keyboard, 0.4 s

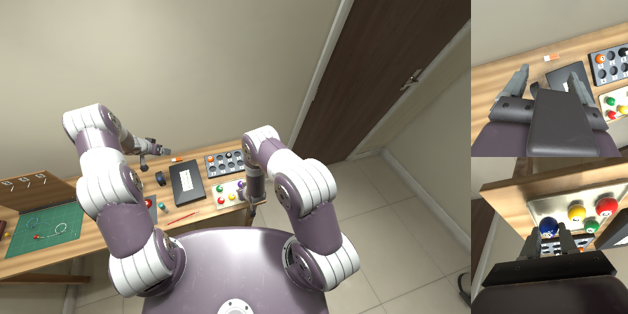R 43 853 380, -15 88 44, -95 -1 -31, 36. L -371 732 542, 10 85 52, 98 0 -18, 80. Base. Camera 920, 0 82 57, 100 0 0

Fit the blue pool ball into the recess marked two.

R> a29 r66 w51 i1 q1 x4
